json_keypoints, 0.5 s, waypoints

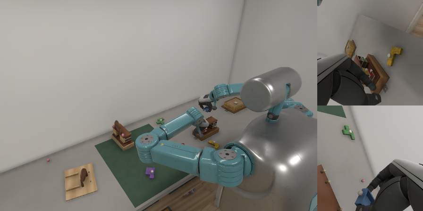R 560 -198 158, 10 -39 -92, 97 23 0, 18, tips 15 23 124, 15 67 125, 6 45 63. L 450 -15 123, 38 0 -92, 1 100 0, 1, tips 15 -35 124, 16 -59 126, 6 -43 74. Base. Camera -161 697 844, 69 -51 -51, -59 -81 1
{"right": {"points": [548.7, -151.3, 268.4, 541.6, -202.2, 158.2, 578.8, -193.3, 158.4], "thumb": [15.2, 22.5, 124.4], "index": [15.3, 66.9, 125.4], "middle": [6.3, 44.7, 63.0]}, "left": {"points": [404.3, -15.4, 233.6, 450.5, -4.6, 122.9, 450.3, -26.0, 122.8], "thumb": [14.5, -34.9, 124.1], "index": [15.9, -59.3, 125.8], "middle": [6.3, -43.3, 74.3]}, "base": [0.0, 0.0, 0.000]}

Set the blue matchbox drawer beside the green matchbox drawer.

{"right": {"points": [452.0, -176.9, 265.4, 479.2, -218.2, 155.4, 495.1, -200.8, 155.3], "thumb": [15.3, 31.2, 122.9], "index": [16.3, 59.0, 123.5], "middle": [6.3, 44.8, 63.1]}, "left": {"points": [404.8, -16.4, 234.1, 451.0, -5.7, 123.4, 450.8, -26.8, 123.3], "thumb": [14.6, -34.6, 124.2], "index": [15.3, -58.8, 125.2], "middle": [6.3, -43.4, 74.5]}}
